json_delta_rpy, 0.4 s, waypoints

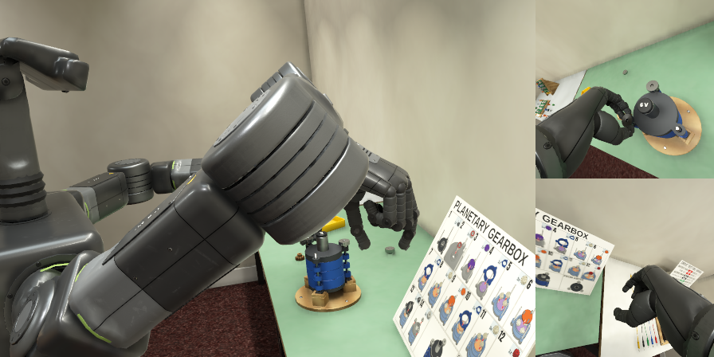R 415 -239 353, 0 0 -100, 70 -71 0, 21, tips 15 22 124, 15 72 126, 6 44 74, -10 40 66, -22 39 59. L 614 340 141, -1 0 -100, -97 -26 1, 19, tips 16 -30 125, 24 -64 125, 6 -63 125, -9 -41 57, -21 -40 52. Base. Camera 1 -808 628, 40 88 -24, 89 -44 -12

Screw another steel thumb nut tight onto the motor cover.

{"right": {"position": {"x": 0.0, "y": 0.0, "z": -0.4}, "thumb": {"thumb_x": 0.1, "thumb_y": -0.1, "thumb_z": 0.0}, "index": {"index_x": -0.1, "index_y": -0.9, "index_z": 0.0}, "middle": {"middle_x": -0.1, "middle_y": 0.2, "middle_z": 0.3}, "ring": {"ring_x": 0.0, "ring_y": -0.1, "ring_z": 0.0}, "little": {"little_x": 0.2, "little_y": -0.8, "little_z": -0.6}}, "left": {"position": {"x": 1.4, "y": 0.9, "z": 0.6}, "rotation": {"roll": -0.1, "pitch": -0.8, "yaw": -40.3}, "grip": 0.05, "thumb": {"thumb_x": 0.5, "thumb_y": -12.9, "thumb_z": -4.0}, "index": {"index_x": -0.9, "index_y": 5.7, "index_z": -1.3}, "middle": {"middle_x": -0.1, "middle_y": 4.2, "middle_z": -1.7}, "ring": {"ring_x": -1.0, "ring_y": -0.9, "ring_z": -0.8}, "little": {"little_x": -0.1, "little_y": -1.3, "little_z": -1.2}}, "base": {"forward": 0.2, "left": 0.3, "turn_left": 0.0}}
